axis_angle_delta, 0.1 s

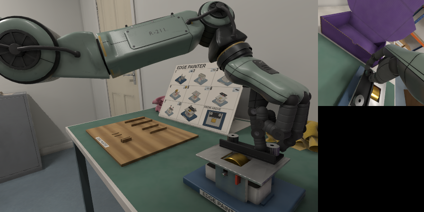R 673 -486 100, 0 2 -100, -15 -99 -2, 0, tips 6 44 149, 36 67 149, 9 53 84, -13 50 75. Camera 310 -566 251, 68 70 -20, 71 -70 -7

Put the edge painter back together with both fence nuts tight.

position: 0.0 -0.1 0.0; thumb: 1.0 0.7 -0.1; index: -0.5 -0.7 -0.3; middle: 0.0 0.0 -0.1; ring: 0.0 0.0 0.0
